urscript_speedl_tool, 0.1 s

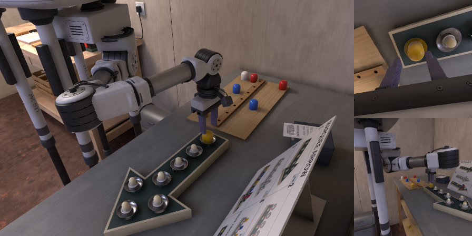R 68 499 677, 0 100 0, -70 0 -72, 47. Base. Camera 597, -4 56 83, 100 7 0

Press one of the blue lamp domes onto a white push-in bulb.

speedl(in_tool([-0.067, -0.174, -0.043, 0.00, 0.00, 0.00]), a=5)
rq_move(146)
set_base([0.000, 0.000, 0.00])
